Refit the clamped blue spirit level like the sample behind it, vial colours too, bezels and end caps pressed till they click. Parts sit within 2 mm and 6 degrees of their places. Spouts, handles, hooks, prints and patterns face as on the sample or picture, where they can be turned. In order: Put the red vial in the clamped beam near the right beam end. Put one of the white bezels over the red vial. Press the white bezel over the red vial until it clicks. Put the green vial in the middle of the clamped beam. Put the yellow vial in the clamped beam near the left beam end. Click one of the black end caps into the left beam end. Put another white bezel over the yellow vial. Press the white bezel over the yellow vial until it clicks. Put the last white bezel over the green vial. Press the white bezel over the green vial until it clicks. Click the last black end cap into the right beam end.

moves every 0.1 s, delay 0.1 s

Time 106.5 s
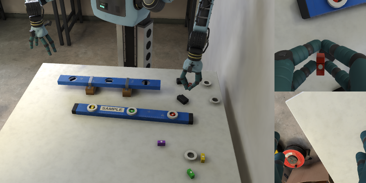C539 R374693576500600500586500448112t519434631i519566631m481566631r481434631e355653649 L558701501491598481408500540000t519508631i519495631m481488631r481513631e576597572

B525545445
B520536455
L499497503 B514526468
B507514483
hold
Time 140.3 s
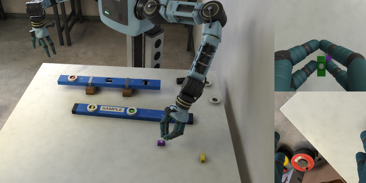C539 R376693574500600500575500434112t519434631i519566631m481566631r481434631e371653649 L528712442457585470444501583000t518505631i519492631m481489631r481515631e576621516

L474495536500551502500
L474495536500551502500
L476495536501551502500
L475495536501551502500i500503499
L475496536501551502500
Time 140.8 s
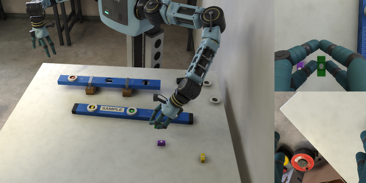C539 R376693574500600500575500434112t519434631i519566631m481566631r481434631e371653649 L517711458446584506511501599000t518505631i519492631m481489631r481515631e576626515

L475496535501551502500
L475496535501551502500i500503498
L475495535501550501500
L474495536501550501500
L474496536502550501500
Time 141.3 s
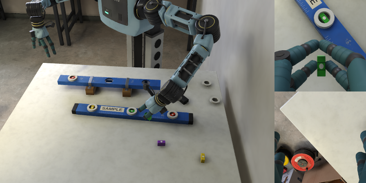C539 R376693574500600500575500434112t519434631i519566631m481566631r481434631e371653649 L507710473462583541574501567000t518505631i519492631m481489631r481515631e569632507

L474496537502550500500
L473496537502550500500
L473496538501549500500
L473495539501549500500e462516478
L473495540501549500500
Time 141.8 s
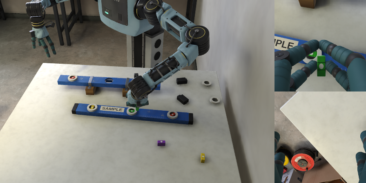C539 R376693574500600500575500434112t519434631i519566631m481566631r481434631e371653649 L497708488498581558600500502000t518505631i519491630m481489631r481515631e558639498

L472495541501549500500
L472495542502549499500
L471496543502549499500
L471496544501548499500e441513487
L470495546501548499500e435505489
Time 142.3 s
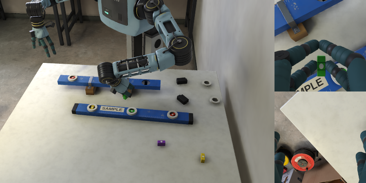C539 R376693574500600500575500434112t519434631i519566631m481566631r481434631e371653649 L486706505538580546577500436000t518505631i519491630m481489631r481515631e540646490

L470495548501547499500e427497493
L469496550501547499500e420488498
L470497550500544499500e417480505
L471498549500541500500e419479513
L475501544500531500500e428480519
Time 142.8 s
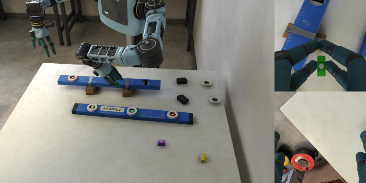C539 R376693574500600500575500434112t519434631i519566631m481566631r481434631e372653649 L474705524560579512520501402000t518505631i519491630m481489631r481515631e509645488

L480504535501519500500e445483519
L487505524e464488515
L493504513
hold
hold
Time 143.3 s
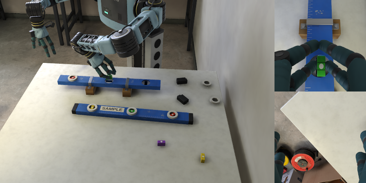C539 R375693574500600500575500434112t519434631i519566631m481566631r481434631e372653649 L466706537562578495491501400000t518505631i519491630m481489631r481515631e488638494

hold
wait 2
L502500499
hold
L502500499
hold
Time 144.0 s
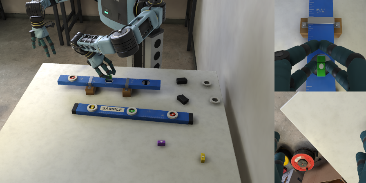C539 R375693574500600500575500434112t519434631i519566631m481566631r481434631e372653649 L466707537561579495491501400000t518505631i519491630m481489631r481515631e488638494

hold
L501503500499501500500i500504499
L501507501
L501509501
L501509501
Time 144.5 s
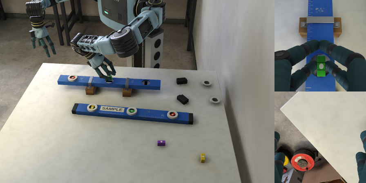C539 R375693574500600500575500434112t519434631i519566631m481566631r481434631e372653649 L466708537562579494491500400000t518505631i519491631m481489631r481515631e487639494

L501507501
L501505501
L500503501
L500502500500500501500
L501502500500500505500
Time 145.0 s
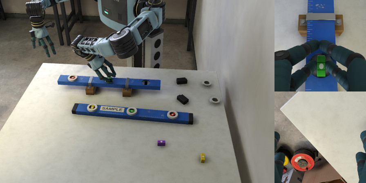C539 R376693574500600500575500434112t519434631i519566631m481566631r481434631e372653649 L466710537562579494490500400000t518505631i519492631m481489631r481515631e487640495

L503502500500500509500
L505502500501500511500
L505502500501500511500
L504502500501500508500
hold
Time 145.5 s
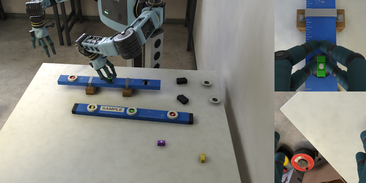C539 R376693574500600500575500434112t519434631i519566631m481566631r481434631e372653649 L466712537552586495490500400000t518505631i519492631m481489631r481515631e491639493

L502500500
hold
hold
hold
Lt500500499i500502499m500505498r500494498
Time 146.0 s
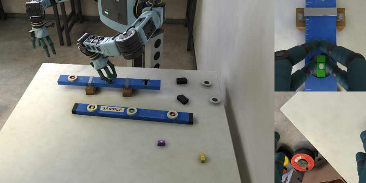C539 R375693574500600500575500434112t519434631i519566631m481566631r481434631e372653649 L467712537549587495490500400000t518505631i519492631m481489631r481515631e493639492

Lt500506500i500497500m500501499r500498499
Lt500512500i500492500m500495499r500502499
Lt500513501i500490501m500494500r500503500
Lm500494500r500503500
Lt500504500i500496500
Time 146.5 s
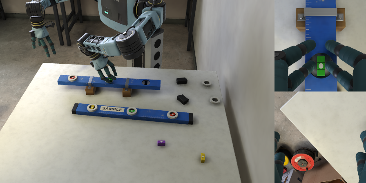C539 R376693574500600500575500434112t519434631i519566631m481566631r481434631e372653649 L467712537550587495490500400016t518517631i519484631m481485631r481516631e493639492

Lm500498500r500501500
Lt500499500
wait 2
L502489498500499500500t500504500i500496500m500495500r500504500
L506480493500497501500m500494500
L519479477500492503500i500497500m500496500
L534485461500487505500m500499500e566484482
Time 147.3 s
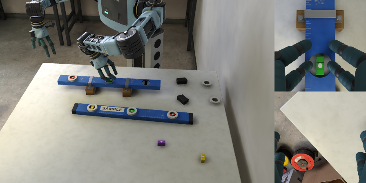C539 R375693574500600500575500434112t519434631i519566631m481566631r481434631e372653649 L467709537549587496491500400025t518521631i519480631m481479631r481520631e494638491

L547493447500483507500e591487485
L553498441499480509500e604491495
L555502438498477509500e609496508
L556503438498476510500e605501523
L556504438497475510500e597504534
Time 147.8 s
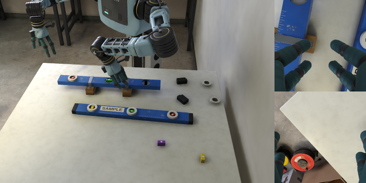C539 R376693574500600500575500434112t519434631i519566631m481566631r481434631e372653649 L484706516539592506515500401027t518522631i519478631m481478631r481522631e530633487

L556504438495474510500
L556504438494473510500
L556504437493472509500
L556504437492472509500
L556505438492472508500
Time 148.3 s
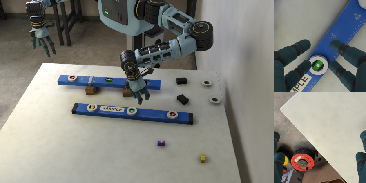C539 R376693574500600500575500434112t519434631i519566631m481566631r481434631e372653649 L505708491521597514551501414027t518522631i519478631m481478631r481522631e565635503

L556504438491472508500e525505530
L556504438490471507500e518507524
L556504438489472507500
L556505439489472506500
L556505439489473505500
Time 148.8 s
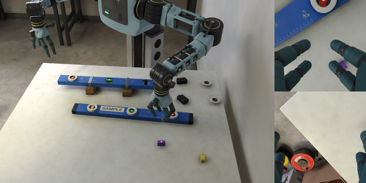C539 R376693574500600500575500434112t519434631i519566631m481566631r481434631e372653649 L527710464504600507580501441027t518522631i519478631m481478631r481522631e576637515

L555504438489474504500
L555504437489476503500
L555504438489477502500
L552506441490480501500
L547507447492483500500
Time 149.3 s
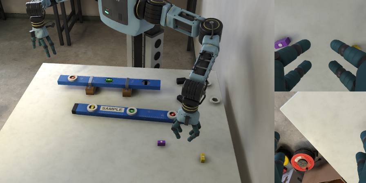C539 R376693574500600500575500434112t519434631i519566631m481566631r481434631e372653649 L549712439497600495596502473027t518522631i519478631m481478631r481522631e574637512

L537508458494489499500
L527508469
L516506481
hold
L503500497498499499500
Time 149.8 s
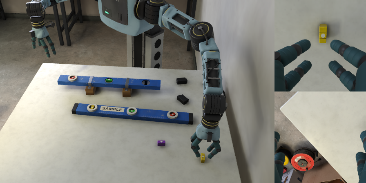C539 R376693574500600500575500434112t519434631i519566631m481566631r481434631e372653649 L564716422497599488599501488027t518522631i519478631m481478631r481522631e563636501

L501499500
hold
hold
L499508501
L499517502500501500500
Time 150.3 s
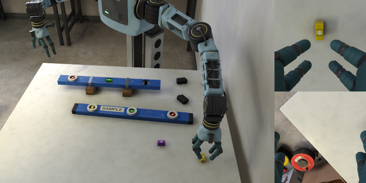C539 R376693574500600500575500434112t519434631i519566631m481566631r481434631e372653649 L564716421498599486599500489027t518522631i519478631m481478631r481522631e563636501

L499523502
L500523501
L500519501
L500513501499500500500
hold
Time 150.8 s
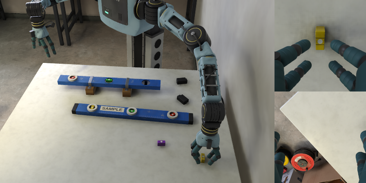C539 R376693574500600500575500434112t519434631i519566631m481566631r481434631e372653649 L564724421498599487599500488027t518522631i519478631m481478631r481522631e558638498

L500502501
hold
hold
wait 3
L499498502
L499498503
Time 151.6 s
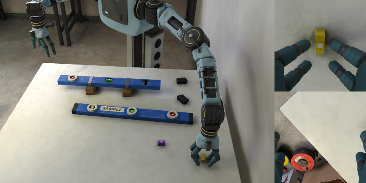C539 R376693574500600500575500434112t519434631i519566631m481566631r481434631e372653649 L564726421498599486599500488027t518522631i519478631m481478631r481522631e557638497

L499498503
hold
hold
hold
Lt500494500i500505500m500505500r500495500
hold
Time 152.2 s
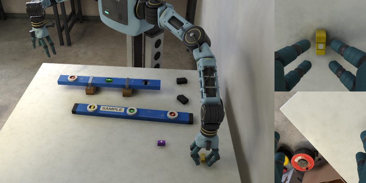C539 R376693574500600500575500434112t519434631i519566631m481566631r481434631e372653649 L564726421498599486599500488027t518522631i519478631m481478631r481522631e558638498

Lt500494500m500505500r500495500
Lt500494500i500505500m500505500r500495500
Lt500494500i500505500m500505500r500495500
Lt500494500i500505500m500505500r500495500
Li500502500m500505500r500495500
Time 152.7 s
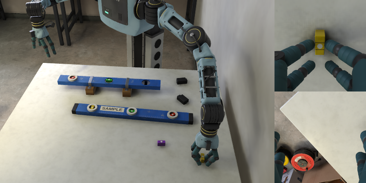C539 R376693574500600500575500434112t519434631i519566631m481566631r481434631e372653649 L564726421498599486599500488012t518513632i519485631m481485631r481515631e558638498

Lt500500499i500499500m500505500r500495500
Li500500499m500505500r500495500
Lm500505500r500495500
Lm500505500r500495500
Lt500494498i500508497m500506497r500494497
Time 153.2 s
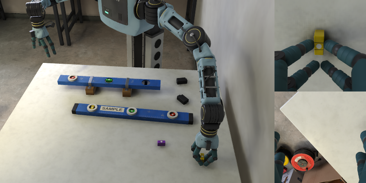C539 R376693574500600500575500434112t519434631i519566631m481566631r481434631e372653649 L564726421498599486599500488012t518512631i519484631m481492631r481508631e558638498

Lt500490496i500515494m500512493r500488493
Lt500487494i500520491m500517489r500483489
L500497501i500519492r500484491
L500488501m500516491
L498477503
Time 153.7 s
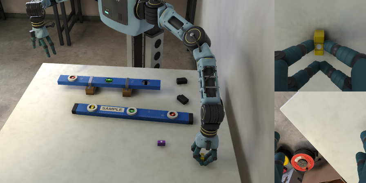C539 R376693574500600500575500434112t519434631i519566631m481566631r481434631e372653649 L564726421498599486599500488007t518510630i519486630m481495630r481505630e558638498

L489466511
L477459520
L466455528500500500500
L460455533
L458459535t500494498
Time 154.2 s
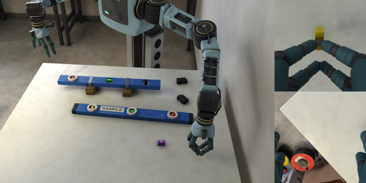C539 R376693574500600500575500434112t519434631i519566631m481566631r481434631e372653649 L558714426498599486599500488000t518505628i519493628m481495630r481505630e569636506

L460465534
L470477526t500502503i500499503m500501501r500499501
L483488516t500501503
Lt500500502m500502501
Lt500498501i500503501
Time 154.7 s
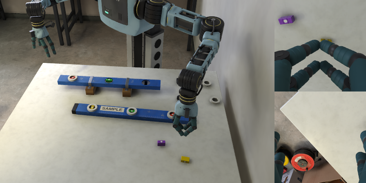C539 R376693574500600500575500434112t519434631i519566631m481566631r481434631e372653649 L544701438499599485599500488000t518507630i519492630m481493631r481507631e576636515

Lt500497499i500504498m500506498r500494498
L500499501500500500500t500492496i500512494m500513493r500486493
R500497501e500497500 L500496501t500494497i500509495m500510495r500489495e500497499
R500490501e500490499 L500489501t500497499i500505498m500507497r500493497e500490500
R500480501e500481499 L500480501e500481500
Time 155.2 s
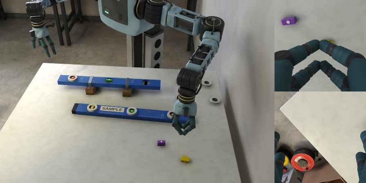C539 R376693574500600500575500434112t519434631i519566631m481566631r481434631e372653649 L543700438498599486599500488000t518505631i519493631m481494631r481506631e576636515

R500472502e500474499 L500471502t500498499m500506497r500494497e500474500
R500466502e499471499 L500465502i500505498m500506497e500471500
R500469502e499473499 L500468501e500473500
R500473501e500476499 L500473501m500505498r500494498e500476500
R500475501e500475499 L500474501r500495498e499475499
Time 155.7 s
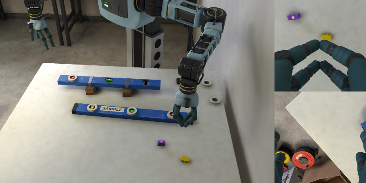C539 R376681574500600500575500434112t519434631i519566631m481566631r481434631e371643649 L543689438498599486599500488000t518505631i519493631m481494631r481506631e576626515

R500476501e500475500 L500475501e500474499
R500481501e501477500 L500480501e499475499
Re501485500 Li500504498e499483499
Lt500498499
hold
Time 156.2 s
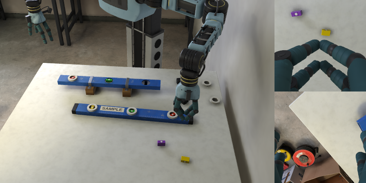C539 R376673574500600500575500434112t519434631i519566631m481566631r481434631e372634649 L543681438498599486599500488000t518505631i519493631m481494631r481506631e576616515

hold
L501501500502507500500m500504497
L501505499505514499500t500502500i500500499m500500499r500500499
L502510496510524497500t500514501i500488501m500487500r500513500
L501513494513533495500t500523500i500478500m500476500r500525500
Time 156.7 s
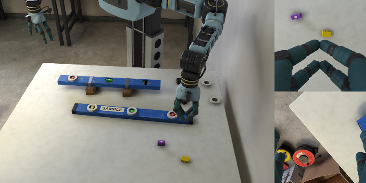C539 R376673574500600500575500434112t519434631i519566631m481566631r481434631e372633649 L544682438498599490598500479000t518507631i519492630m481492631r481507631e575616514

L501514493514539493500t500523500i500477501m500476500r500525500
L501515494515543491500i500484500
L501514494514544489500
L500514495513545487500i500497500m500497500r500502500
L500514495511545485500
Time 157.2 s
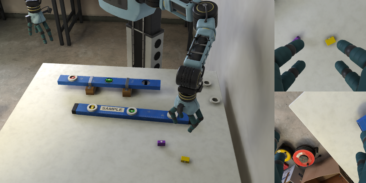C539 R376673574500600500575500434112t519434631i519566631m481566631r481434631e372633649 L544689435509599509571500429046t518532631i519469631m481468631r481532631e564614502

L500513496509546484500m500501500
L500513496507546483500
L500513497505546482500t500499500r500499500
L500513497502545481500
L500513498499545481500
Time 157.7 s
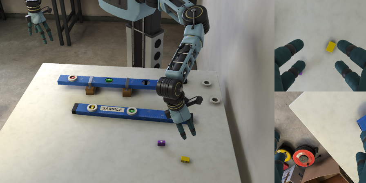C539 R376673574500600500575500434112t519434631i519566631m481566631r481434631e372633649 L545695432538592505512500401047t518532631i519468631m481468631r481532631e554616495

L500512498497545482500
L500512498495545482500
L501513499493545483500
L501513499490545484500
L502514499488545486500
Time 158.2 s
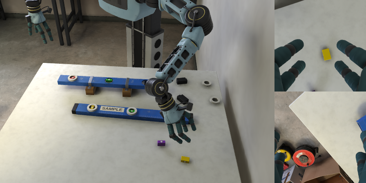C539 R376673574500600500575500434112t519434631i519566631m481566631r481434631e372633649 L546700430553579469450500414046t518531631i519468631m481468631r481531631e558617497

L502514499487546487500
L503515499485546489500
L503515498484546491500
L504516498482545494500i500501500
L505517498482545495500
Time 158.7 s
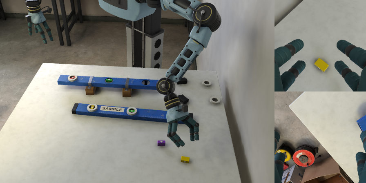C539 R376673574500600500575500434112t519434631i519566631m481566631r481434631e372633649 L547706427531559425408500462046t518531631i519468631m481469631r481531631e566617504

L505518498483543498500
L505518499486540499500
L504517499489531501500
L503515499493522501500
L501509500496513501500
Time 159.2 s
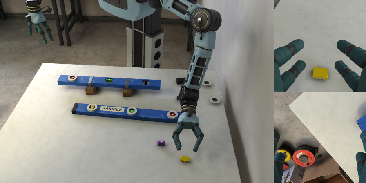C539 R376673574500600500575500434112t519434631i519566631m481566631r481434631e372633649 L548713426486540409401500515046t518531631i519469631m481469631r481531631e566620504

L500504500
hold
hold
hold
hold
L500508501
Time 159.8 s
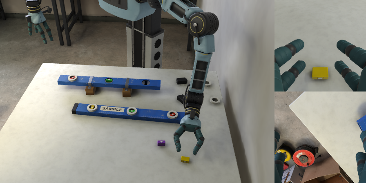C539 R376673574500600500575500434112t519434631i519566631m481566631r481434631e372633649 L547715425478538410403500523046t518531631i519469631m481469631r481531631e563623502

L499517501499500500500
L499524501e483523493
L499524501e485525496
L501520501500499500500e490522499
L501514502
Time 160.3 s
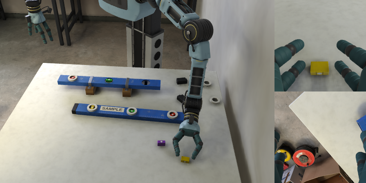C539 R376673574500600500575500434112t519434631i519566631m481566631r481434631e372633649 L547722425478537410403500524046t518531631i519469631m481469631r481531631e558629500

L501508502
hold
hold
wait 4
L500499500
hold
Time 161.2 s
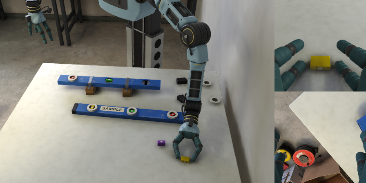C539 R376673574500600500575500434112t519434631i519566631m481566631r481434631e372633649 L547726425479537410403500523046t518531631i519469631m481469631r481531631e556633500

hold
hold
Lt500494500i500506500m500506500r500494500
Lt500495500i500503500m500504500r500496500
Lt500491498i500514497m500514497r500486497
Lt500496500i500505500m500505500r500495500
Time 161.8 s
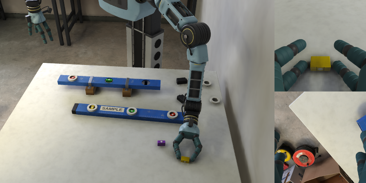C539 R376673574500600500575500434112t519434631i519566631m481566631r481434631e372633649 L547726425479537410403500523038t518527631i519472631m481472631r481528631e556633500

Lt500496500i500505500m500505500r500495500
Lt500497501i500503501m500498501r500502501
Lt500498500i500504499m500504499r500495499
Lt500487495i500521492m500522492r500478492
Lt500478489i500534481m500536481r500463481
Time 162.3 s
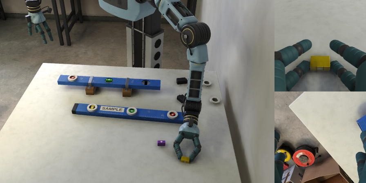C539 R376673574500600500575500434112t519434631i519566631m481566631r481434631e372633649 L547726425479537410403500523023t518521631i519481631m481477631r481522631e556633500

Lt500478489i500533480m500538479r500462478
Lt500491496i500515491m500533484r500467483
Lt500511506i500483508m500502501r500498501e504502503
Li500482508m500503501e509504507
hold
